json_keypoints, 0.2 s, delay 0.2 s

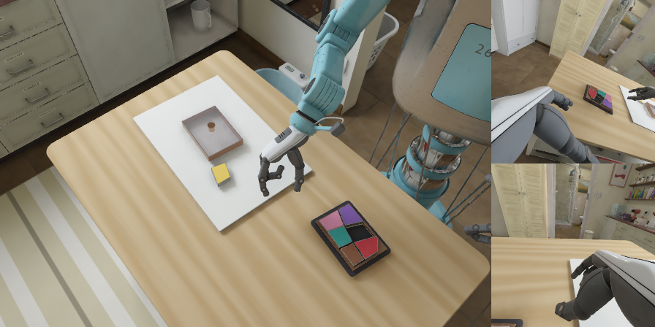R 430 -315 893, 44 32 -84, 60 -80 1, 35, tips 15 12 124, 16 81 126, 7 44 74. L 308 70 939, -21 -85 -49, -93 2 36, 96, tips 15 12 123, 21 -106 124, 4 -106 125. Base. Camera 879 -169 1667, -50 -26 -82, -46 89 0
{"right": {"points": [377.5, -353.6, 993.4, 413.4, -292.7, 892.6, 446.7, -336.9, 892.9], "thumb": [15.3, 12.2, 124.3], "index": [15.6, 81.4, 125.6], "middle": [6.7, 43.8, 73.6]}, "left": {"points": [333.2, 171.0, 997.8, 253.7, 70.9, 960.0, 361.8, 68.1, 918.0], "thumb": [15.1, 11.9, 123.1], "index": [21.2, -105.6, 124.3], "middle": [4.1, -106.2, 125.3]}, "base": [0.0, 0.0, 0.000]}

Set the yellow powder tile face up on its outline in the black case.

{"right": {"points": [366.6, -366.5, 994.7, 417.6, -319.6, 892.9, 435.9, -371.7, 893.0], "thumb": [15.4, 11.9, 124.3], "index": [15.6, 81.6, 125.6], "middle": [6.7, 43.5, 72.9]}, "base": [0.0, -0.1, 0.000]}
